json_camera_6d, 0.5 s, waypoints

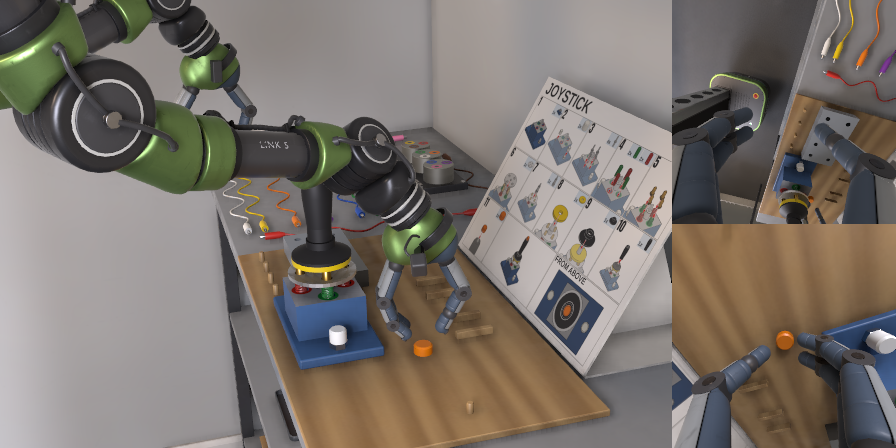R 109 124 1147, 7 92 37, -100 6 3, 29, tips 0 -24 146, 12 23 147, -12 23 147. L -189 -124 1405, -1 94 35, 92 -13 38, 68, tips 0 43 145, 12 -42 146, -12 -42 147. Base. Camera 601, -6 -93 -37
{"right": {"position": [0.109, 0.124, 1.147], "rotation": [-0.006, 0.376, -0.927, -0.997, 0.065, 0.033], "gripper": 0.029, "thumb": [0.000, -0.024, 0.146], "index": [0.012, 0.023, 0.147], "middle": [-0.012, 0.023, 0.147]}, "left": {"position": [-0.189, -0.124, 1.405], "rotation": [-0.398, -0.320, 0.860, 0.917, -0.133, 0.376], "gripper": 0.068, "thumb": [0.000, 0.043, 0.145], "index": [0.012, -0.042, 0.146], "middle": [-0.012, -0.042, 0.147]}, "base": [0.000, 0.000, 0.000]}

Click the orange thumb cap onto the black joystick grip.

{"right": {"position": [0.111, 0.148, 1.158], "rotation": [-0.006, 0.377, -0.926, -0.998, 0.061, 0.031], "gripper": 0.030, "thumb": [0.000, -0.024, 0.146], "index": [0.012, 0.023, 0.147], "middle": [-0.012, 0.023, 0.147]}, "left": {"position": [-0.189, -0.124, 1.405], "rotation": [-0.398, -0.320, 0.859, 0.917, -0.131, 0.376], "gripper": 0.068, "thumb": [0.000, 0.044, 0.145], "index": [0.012, -0.042, 0.146], "middle": [-0.012, -0.042, 0.146]}, "base": [0.000, 0.000, 0.000]}
